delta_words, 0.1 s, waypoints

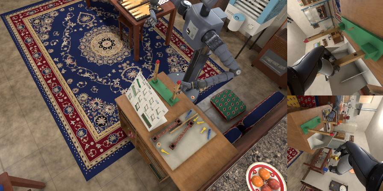R 74 1069 1291, -64 57 -52, 63 0 -78, 30, tips 15 16 124, 15 78 125, 6 43 74, -10 40 66, -21 39 60. L 330 1334 811, -74 38 -56, 60 -2 -80, 8, tips 15 -30 124, 15 -61 125, 7 -45 63, -10 -43 56, -22 -42 51. Base. Camera 1499, 4 87 50, 100 -4 0

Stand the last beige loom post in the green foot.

R near 1 tipaway 0 open 1t499499500i500500500m500500500r500500500l500500500 L down 2 tipaway 0 close 8t500497499i501503499m500500500r500500500l500500500 B500500500
